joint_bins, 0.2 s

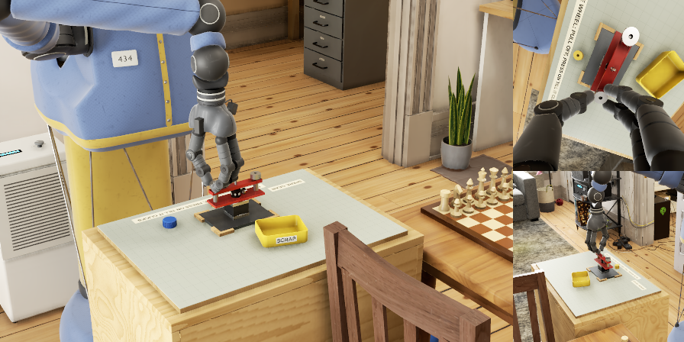R joints 116 26 -107 110 -78 20 147, 701 -56 120, 0 -1 -100, 91 42 0, 14, tips 0 -18 177, 15 18 178, -15 18 179. Torso joints 526. Camera 2249 -754 894, -81 42 -41, 47 88 -1

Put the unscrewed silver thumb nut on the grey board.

128 128 129 128 127 129 132 0 128 128 127 128 129 128 128 129 127 128
